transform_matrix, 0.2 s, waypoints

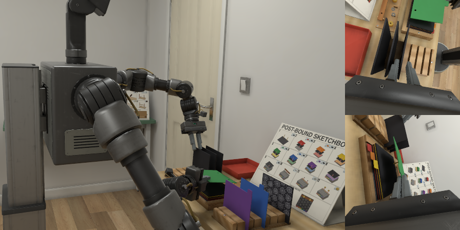R 507 -58 89, 87 48 -12, 14 0 99, 1. L 626 237 124, -2 -50 -86, -100 1 2, 20. Base. Camera -143 -1144 544, 41 89 -17, 91 -41 3
right matrix: -0.478 0.143 0.867 0.507 0.875 -0.003 0.483 -0.058 0.071 0.990 -0.124 0.089; gripper: 0.001
left matrix: 0.000 -1.000 -0.024 0.626 -0.865 0.012 -0.502 0.237 0.502 0.021 -0.865 0.124; gripper: 0.020
base: 0.000 0.000 0.000

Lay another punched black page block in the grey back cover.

right matrix: -0.478 0.143 0.867 0.507 0.876 -0.003 0.483 -0.058 0.071 0.990 -0.124 0.073; gripper: 0.000
left matrix: 0.000 -1.000 -0.024 0.626 -0.865 0.012 -0.502 0.237 0.502 0.021 -0.865 0.115; gripper: 0.000
